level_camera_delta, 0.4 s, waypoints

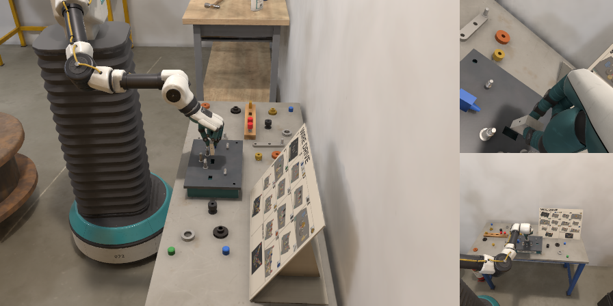R -60 766 1172, 0 100 1, 100 0 -4, 1, tips 15 34 124, 16 56 125, 7 45 63, -10 42 56, -22 42 51. Base. Camera 1696, 0 57 82, 100 0 0

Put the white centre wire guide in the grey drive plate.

R498509496500500500499t501511497i502488496m500500500r500500501l500500500 B500500500
